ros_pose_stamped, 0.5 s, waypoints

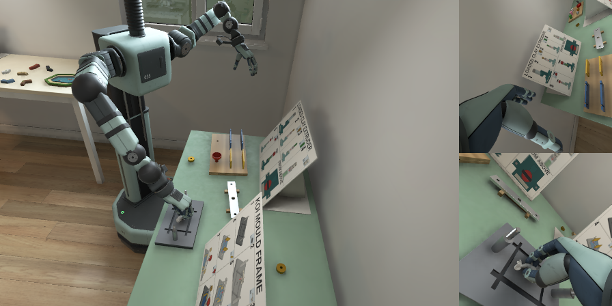R 585 -319 36, -1 1 -100, 93 36 0, 9, tips 13 27 104, 20 45 105, 5 50 105, -9 35 51. L 400 298 330, 0 0 -100, -100 0 0, 81, tips 13 10 103, 18 -89 104, 3 -89 105, -11 -90 102. Base. Camera 1057 -772 792, -44 67 -60, 81 58 6
right_pose: {position: {x: 0.5846, y: -0.3191, z: 0.0362}, orientation: {x: -0.565, y: -0.825, z: -0.002, w: 0.006}}
right_gripper: {position: 0.0085}
right_thumb: {thumb_x: 0.0129, thumb_y: 0.0265, thumb_z: 0.1042}
right_index: {index_x: 0.0200, index_y: 0.0455, index_z: 0.1053}
right_middle: {middle_x: 0.0053, middle_y: 0.0499, middle_z: 0.1050}
right_ring: {ring_x: -0.0088, ring_y: 0.0349, ring_z: 0.0514}
left_pose: {position: {x: 0.4004, y: 0.2978, z: 0.3300}, orientation: {x: 0.707, y: -0.707, z: -0.001, w: 0.000}}
left_gripper: {position: 0.0806}
left_thumb: {thumb_x: 0.0126, thumb_y: 0.0103, thumb_z: 0.1033}
left_index: {index_x: 0.0177, index_y: -0.0890, index_z: 0.1043}
left_middle: {middle_x: 0.0033, middle_y: -0.0895, middle_z: 0.1053}
left_ring: {ring_x: -0.0106, ring_y: -0.0901, ring_z: 0.1021}
base: {forward: 0.0000, left: 0.0000, turn_left: 0.000}

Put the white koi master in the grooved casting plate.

right_pose: {position: {x: 0.5844, y: -0.3187, z: 0.0346}, orientation: {x: -0.565, y: -0.825, z: -0.002, w: 0.006}}
right_gripper: {position: 0.0000}
right_thumb: {thumb_x: 0.0130, thumb_y: 0.0290, thumb_z: 0.1037}
right_index: {index_x: 0.0197, index_y: 0.0445, index_z: 0.1049}
right_middle: {middle_x: 0.0051, middle_y: 0.0481, middle_z: 0.1050}
right_ring: {ring_x: -0.0088, ring_y: 0.0344, ring_z: 0.0518}
left_pose: {position: {x: 0.4004, y: 0.2977, z: 0.3300}, orientation: {x: 0.707, y: -0.707, z: -0.001, w: 0.000}}
base: {forward: 0.0001, left: 0.0001, turn_left: 0.000}
